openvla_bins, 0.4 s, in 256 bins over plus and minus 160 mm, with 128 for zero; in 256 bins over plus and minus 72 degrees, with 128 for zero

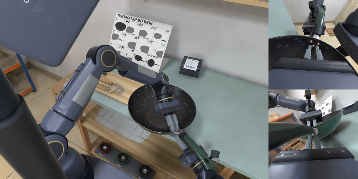R 190 203 806, -45 -65 61, 82 -5 57, 7. L 177 171 822, 27 94 -23, -87 13 -48, 13. Base. Camera 746, 0 -74 -67

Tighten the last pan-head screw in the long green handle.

127 128 128 129 130 126 10 128 128 128 126 123 130 14 128 128 128
